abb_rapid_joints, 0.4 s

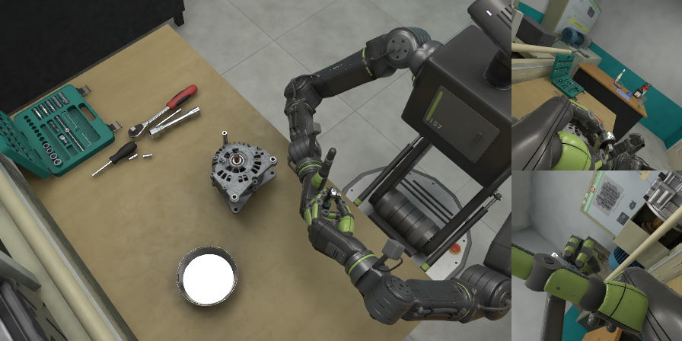R joints 34 34 -35 115 84 -17 57, 473 -3 1032, -9 99 14, 98 6 21, 20, tips 123 7 34, 20 37 109, 5 46 117, -10 43 111, -31 49 102. L joints 73 14 -34 68 115 -81 27, 487 -36 1103, -71 -64 -30, -65 76 -5, 7, tips 15 -37 124, 25 -59 125, 6 -59 124, -10 -43 56, -22 -42 51. Torso joints 297. Camera 855 181 1968, -30 -37 -88, -76 65 -1
T_ROB_R: MoveAbsJ [34.2,34.2,-34.7,115.5,84.2,-16.7,56.9], vmax, fine, tool0;
T_ROB_R: g_MoveTo 19.7;
T_ROB_R: Set_thumb [123.2,6.6,34.4];
T_ROB_R: Set_index [19.6,36.6,109.3];
T_ROB_R: Set_middle [4.8,46.0,116.8];
T_ROB_R: Set_ring [-10.4,43.3,110.7];
T_ROB_R: Set_little [-31.1,49.2,102.2];
T_ROB_L: MoveAbsJ [73.1,13.6,-34.1,67.9,115.3,-80.9,27.2], vmax, fine, tool0;
T_ROB_L: g_MoveTo 7.1;
T_ROB_L: Set_thumb [15.0,-36.7,123.7];
T_ROB_L: Set_index [25.0,-58.8,125.4];
T_ROB_L: Set_middle [6.5,-58.8,124.3];
T_ROB_L: Set_ring [-10.1,-42.9,56.0];
T_ROB_L: Set_little [-22.0,-41.9,51.2];
Set_torso [297.5];

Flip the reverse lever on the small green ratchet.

T_ROB_R: MoveAbsJ [31.3,28.7,-29.5,119.6,58.0,-23.3,81.3], vmax, fine, tool0;
T_ROB_R: g_MoveTo 22.8;
T_ROB_R: Set_thumb [123.0,4.7,33.9];
T_ROB_R: Set_index [19.9,41.4,116.1];
T_ROB_R: Set_middle [4.9,47.3,119.4];
T_ROB_R: Set_ring [-11.4,45.3,114.7];
T_ROB_R: Set_little [-32.8,54.4,106.2];
T_ROB_L: MoveAbsJ [77.2,16.0,-37.6,72.4,109.0,-79.6,32.6], vmax, fine, tool0;
T_ROB_L: g_MoveTo 0.0;
T_ROB_L: Set_thumb [17.4,-57.7,114.9];
T_ROB_L: Set_index [22.0,-46.4,120.6];
T_ROB_L: Set_middle [6.0,-49.8,120.4];
T_ROB_L: Set_ring [-10.2,-43.1,55.8];
T_ROB_L: Set_little [-21.7,-42.0,51.3];
